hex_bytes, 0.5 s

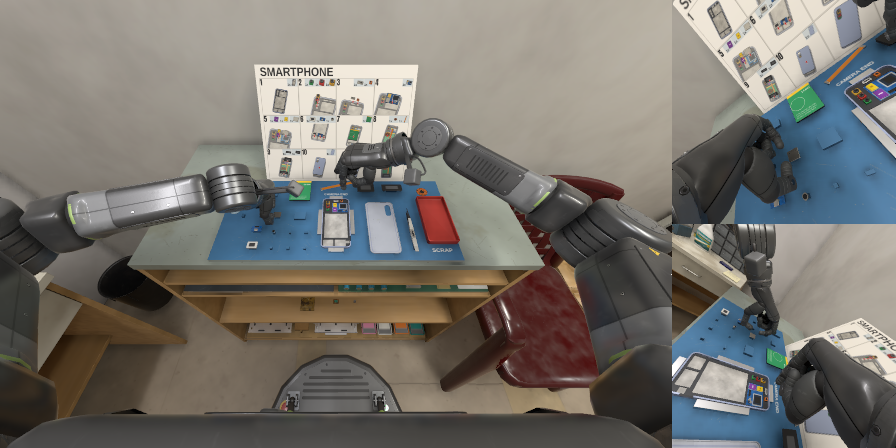R 23 406 431, -33 94 8, -91 -34 25, 0, tips 21 45 80, 17 48 124, 6 44 75, -10 40 66, -23 39 60. L -167 471 396, 0 100 2, 8 2 -100, 11, tips 17 -29 106, 18 -65 107, 6 -44 74, -10 -40 66, -22 -39 59. Base. Head 0 50. Camera 495, 0 79 61, 100 0 0

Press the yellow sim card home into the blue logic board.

81A7E9A45800800800FFF800800800800800800800800800800800800800800800800800800800800800E2D800800800800800800800800800800800800800800800800800800800800
